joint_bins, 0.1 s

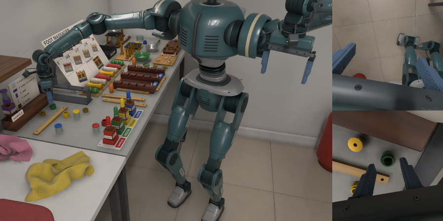R joints 84 60 -107 52 -78 70 -151, 495 -559 51, 0 -1 -100, -63 -78 0, 43. L joints 16 119 5 114 125 -98 24, 305 396 373, 0 0 -100, 0 -100 0, 110. Torso joints 406. Base. Camera 1174 567 753, -70 -48 -53, -57 82 1

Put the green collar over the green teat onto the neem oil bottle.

124 126 129 124 130 125 126 101 128 128 128 128 128 128 128 255 128 128 128 128
